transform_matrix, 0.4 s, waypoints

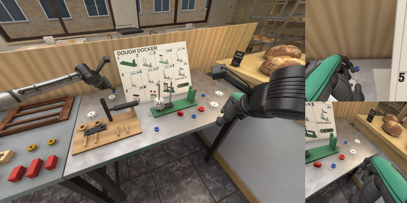R 498 -152 128, 12 23 -97, 87 -50 -1, 18, tips 17 24 107, 17 70 108, 7 44 74, -10 40 66, -22 39 60. L 716 356 75, 38 -33 -86, -65 -76 1, 18, tips 17 -24 106, 17 -70 108, 6 -44 75, -10 -40 66, -21 -39 60. Base. Head 10 24. Camera 213 16 417, 75 16 -64, 17 -98 -5
right matrix: 0.482 0.868 0.122 0.498 0.837 -0.497 0.229 -0.152 0.259 -0.008 -0.966 0.128; gripper: 0.018; thumb: 0.017 0.024 0.107; index: 0.017 0.070 0.108; middle: 0.007 0.044 0.074; ring: -0.010 0.040 0.066; little: -0.022 0.039 0.060
left matrix: 0.658 -0.650 0.380 0.716 -0.557 -0.760 -0.334 0.356 0.506 0.008 -0.862 0.075; gripper: 0.018; thumb: 0.017 -0.024 0.106; index: 0.017 -0.070 0.108; middle: 0.006 -0.044 0.075; ring: -0.010 -0.040 0.066; little: -0.021 -0.039 0.060
base: 0.000 0.000 0.000
head: 0.174 0.418

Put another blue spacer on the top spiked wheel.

right matrix: 0.482 0.868 0.121 0.498 0.838 -0.497 0.228 -0.152 0.257 -0.009 -0.966 0.127; index: 0.017 0.069 0.108; little: -0.021 0.039 0.059
left matrix: 0.692 -0.586 0.422 0.770 -0.498 -0.811 -0.308 0.393 0.522 0.004 -0.853 0.038; index: 0.016 -0.070 0.107; middle: 0.006 -0.044 0.074; ring: -0.010 -0.040 0.067
head: 0.172 0.419
